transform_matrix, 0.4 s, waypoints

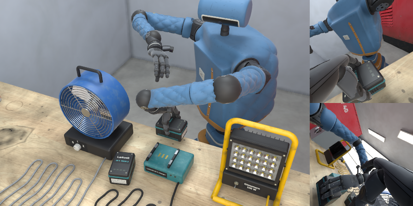R 411 87 236, 29 61 -74, -2 77 64, 96, tips 17 -11 122, 29 104 124, 6 105 125, -18 105 121. L 414 221 78, -15 15 -98, 71 70 0, 70, tips 16 -5 124, 28 -91 125, 6 -92 125, -17 -91 121. Camera 778 1162 943, -24 -77 -60, -95 32 -3
right matrix: -0.958 -0.015 0.287 0.411 0.172 0.770 0.614 0.087 -0.230 0.638 -0.735 0.236; gripper: 0.096; thumb: 0.017 -0.011 0.122; index: 0.029 0.104 0.124; middle: 0.006 0.105 0.125; ring: -0.018 0.105 0.121
left matrix: -0.689 0.710 -0.145 0.414 0.695 0.704 0.147 0.221 0.207 0.000 -0.978 0.078; gripper: 0.070; thumb: 0.016 -0.005 0.124; index: 0.028 -0.091 0.125; middle: 0.006 -0.092 0.125; ring: -0.017 -0.091 0.121

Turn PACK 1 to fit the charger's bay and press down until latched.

right matrix: -0.958 -0.015 0.287 0.410 0.172 0.770 0.614 0.086 -0.230 0.638 -0.735 0.237; thumb: 0.017 -0.012 0.122; index: 0.029 0.105 0.123
left matrix: -0.481 0.871 -0.102 0.428 0.852 0.492 0.177 0.243 0.204 -0.001 -0.979 0.129; gripper: 0.055; thumb: 0.019 -0.040 0.119; index: 0.027 -0.072 0.124; middle: 0.006 -0.080 0.124; ring: -0.017 -0.085 0.121
